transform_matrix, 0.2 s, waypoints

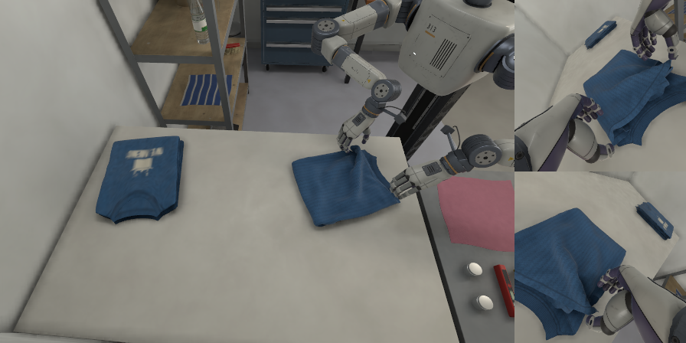R 467 82 877, -20 11 -97, 97 -13 -21, 57, tips 15 11 124, 21 83 125, 4 83 125, -12 84 122, -28 85 110. L 454 302 893, 5 -2 -100, -93 36 -5, 57, tips 15 -11 124, 21 -83 126, 4 -83 125, -12 -83 121, -28 -85 109. Base. Camera 1064 439 1641, -24 -48 -84, -88 48 -2
right matrix: 0.146 0.970 -0.195 0.467 0.986 -0.126 0.109 0.082 0.081 -0.208 -0.975 0.877; gripper: 0.057; thumb: 0.015 0.011 0.124; index: 0.021 0.083 0.125; middle: 0.004 0.083 0.125; ring: -0.012 0.084 0.122; little: -0.028 0.085 0.110
left matrix: -0.360 -0.932 0.048 0.454 -0.933 0.359 -0.021 0.302 0.002 -0.052 -0.999 0.893; gripper: 0.057; thumb: 0.015 -0.011 0.124; index: 0.021 -0.083 0.126; middle: 0.004 -0.083 0.125; ring: -0.012 -0.083 0.121; little: -0.028 -0.085 0.109
base: 0.000 0.000 0.000

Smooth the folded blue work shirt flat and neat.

right matrix: 0.165 0.962 -0.218 0.468 0.982 -0.139 0.130 0.082 0.095 -0.235 -0.967 0.865; thumb: 0.015 0.012 0.124; index: 0.021 0.082 0.125; middle: 0.004 0.082 0.125; ring: -0.012 0.084 0.121; little: -0.027 0.085 0.109
left matrix: -0.360 -0.932 0.048 0.454 -0.933 0.359 -0.021 0.303 0.002 -0.053 -0.999 0.893; thumb: 0.015 -0.010 0.125; index: 0.021 -0.082 0.126; ring: -0.012 -0.084 0.121; little: -0.027 -0.085 0.110
